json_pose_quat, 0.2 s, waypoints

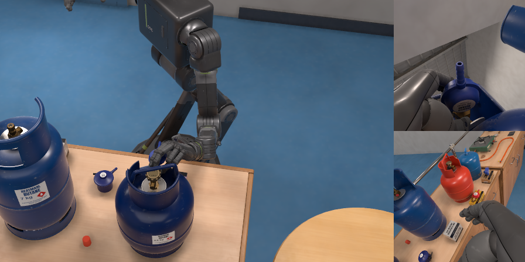R 330 -25 504, 27 75 -60, 87 -46 -18, 96, tips 15 -12 123, 21 106 124, 4 106 125, -13 107 122, -28 104 102. L 436 554 294, 95 28 -13, -18 16 -97, 23, tips 14 -29 124, 24 -67 125, 6 -66 125, -10 -42 56, -22 -42 51. Camera 948 1391 1621, -40 -51 -76, -80 59 3
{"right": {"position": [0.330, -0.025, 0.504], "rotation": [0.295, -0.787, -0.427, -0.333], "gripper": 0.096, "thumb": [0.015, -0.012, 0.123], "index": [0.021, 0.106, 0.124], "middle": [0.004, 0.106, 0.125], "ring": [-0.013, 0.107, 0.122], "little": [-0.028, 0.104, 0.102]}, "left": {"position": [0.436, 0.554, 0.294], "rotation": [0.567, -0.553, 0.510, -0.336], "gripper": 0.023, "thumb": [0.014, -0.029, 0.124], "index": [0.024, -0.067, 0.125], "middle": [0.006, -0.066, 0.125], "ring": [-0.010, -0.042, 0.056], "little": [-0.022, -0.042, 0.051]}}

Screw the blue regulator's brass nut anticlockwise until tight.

{"right": {"rotation": [0.296, -0.787, -0.427, -0.333]}, "left": {"position": [0.436, 0.554, 0.293], "rotation": [0.565, -0.547, 0.538, -0.302], "gripper": 0.027, "thumb": [0.014, -0.026, 0.124], "index": [0.024, -0.069, 0.125], "middle": [0.007, -0.069, 0.125], "ring": [-0.010, -0.043, 0.056], "little": [-0.021, -0.041, 0.051]}}
